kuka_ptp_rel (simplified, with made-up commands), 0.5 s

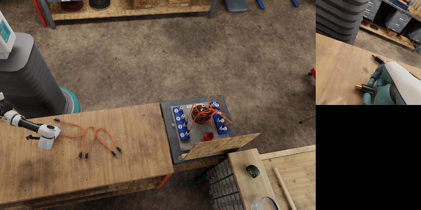R joints 14 46 66 79 -104 -96, 316 -472 849, -19 1 -98, 7 100 0, 6, tips 18 32 107, 18 61 108, 7 43 74, -10 40 66, -22 39 59. Torso joints 436. Base. Camera 881 -977 2387, 8 45 -89, 99 3 10

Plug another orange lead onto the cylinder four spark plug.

GRIP(0.0)
SET_thumb({thumb_x 4.2, thumb_y 29.7, thumb_z -21.3})
SET_index({index_x 6.8, index_y -25.2, index_z -22.3})
SET_middle({middle_x 0.0, middle_y -0.2, middle_z -2.8})
SET_ring({ring_x 0.0, ring_y -0.1, ring_z -2.9})
SET_little({little_x 0.8, little_y 0.0, little_z -2.6})
